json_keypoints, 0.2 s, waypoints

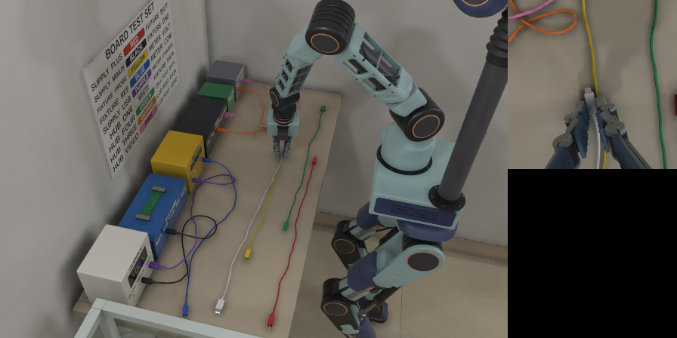R 399 -117 25, 5 -24 -97, -98 -21 0, 12. Base. Camera 165 1074 1074, 19 -70 -68, -96 -27 0
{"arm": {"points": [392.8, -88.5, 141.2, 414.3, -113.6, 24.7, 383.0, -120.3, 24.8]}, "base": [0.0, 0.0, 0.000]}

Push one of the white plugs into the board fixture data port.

{"arm": {"points": [392.8, -88.6, 141.3, 408.5, -114.9, 24.8, 388.8, -119.0, 24.8]}}
